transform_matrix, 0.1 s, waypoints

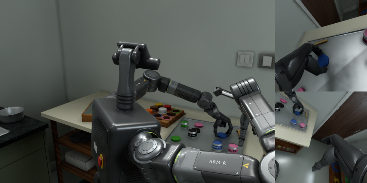R 416 -187 231, 0 0 -100, 94 34 0, 96, tips 15 -12 123, 21 106 124, 4 106 125, -13 107 122, -28 104 102. L 639 205 18, 0 0 -100, -97 24 0, 46, tips 15 -15 124, 24 -77 125, 6 -77 125, -10 -40 63, -21 -39 57. Base. Camera -221 -781 646, 34 89 -29, 93 -36 -1
right matrix: -0.342 0.940 0.001 0.416 0.940 0.342 0.002 -0.187 0.001 0.002 -1.000 0.231; gripper: 0.096; thumb: 0.015 -0.012 0.123; index: 0.021 0.106 0.124; middle: 0.004 0.106 0.125; ring: -0.013 0.107 0.122; little: -0.028 0.104 0.102
left matrix: -0.242 -0.970 0.000 0.639 -0.970 0.242 0.004 0.205 -0.004 0.001 -1.000 0.018; gripper: 0.046; thumb: 0.015 -0.015 0.124; index: 0.024 -0.077 0.125; middle: 0.006 -0.077 0.125; ring: -0.010 -0.040 0.063; little: -0.021 -0.039 0.057
base: 0.000 0.000 0.000

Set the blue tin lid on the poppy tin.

right matrix: -0.329 0.944 0.008 0.416 0.944 0.329 0.001 -0.187 -0.001 0.008 -1.000 0.231
left matrix: -0.242 -0.970 -0.001 0.639 -0.970 0.242 0.003 0.206 -0.002 0.002 -1.000 0.027; gripper: 0.032; thumb: 0.016 -0.026 0.122; index: 0.023 -0.070 0.124; middle: 0.006 -0.070 0.124; ring: -0.010 -0.040 0.059; little: -0.020 -0.040 0.054
